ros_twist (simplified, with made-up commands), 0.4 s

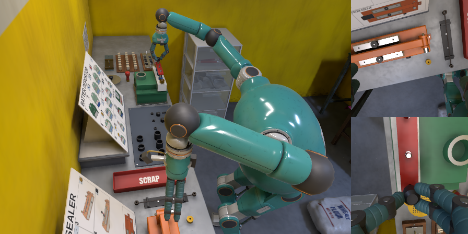R 557 -474 206, 5 3 -100, 96 28 6, 10, tips 0 -14 144, 12 14 146, -12 13 146. L 394 464 301, 0 0 -100, 0 -100 0, 126, tips 0 75 145, 12 -74 147, -12 -74 147. Base. Camera 397 858 862, 2 -78 -63, -99 -8 7

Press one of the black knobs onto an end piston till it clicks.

right_twist: {linear: {x: 0.000, y: 0.000, z: -0.022}, angular: {x: 0.00, y: 0.00, z: 0.00}}
right_gripper: {position: 0.000}
right_thumb: {thumb_x: 0.000, thumb_y: 0.000, thumb_z: 0.000}
right_index: {index_x: 0.000, index_y: 0.000, index_z: 0.000}
right_middle: {middle_x: 0.000, middle_y: 0.000, middle_z: 0.000}
left_twist: {linear: {x: 0.000, y: 0.000, z: 0.000}, angular: {x: 0.00, y: 0.00, z: 0.00}}
left_gripper: {position: 0.126}
left_thumb: {thumb_x: 0.000, thumb_y: 0.000, thumb_z: 0.000}
left_index: {index_x: 0.000, index_y: 0.000, index_z: 0.000}
left_middle: {middle_x: 0.000, middle_y: 0.000, middle_z: 0.000}
cmd_vel: {linear: {x: 0.000, y: 0.000}, angular: {z: 0.000}}
